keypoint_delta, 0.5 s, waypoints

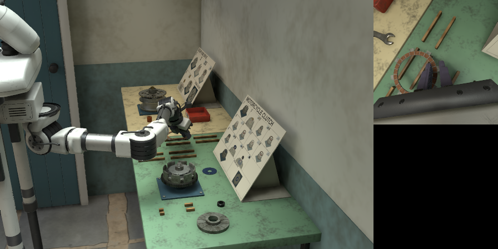R -7 785 1803, 35 81 47, 80 1 -60, 16. Base. Camera 848, 0 38 93, 100 1 0

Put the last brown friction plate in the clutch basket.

R476448330551500459515499470 B500500500
